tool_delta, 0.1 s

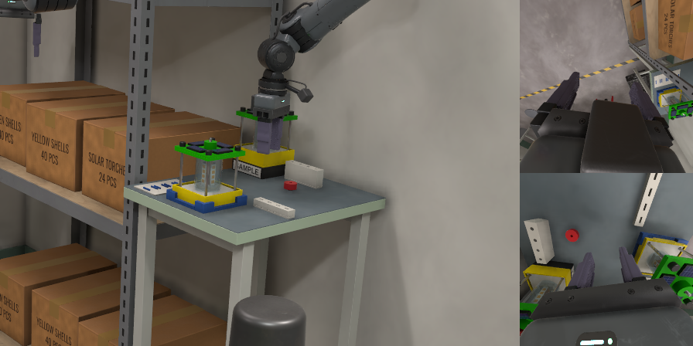R 54 441 1925, 0 100 0, -43 0 -90, 46. L -532 267 1931, 0 100 0, 97 0 24, 94. Base. Camera 1339, 2 25 97, 100 -8 0

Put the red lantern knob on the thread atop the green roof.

R512461526500500493500 L500500500
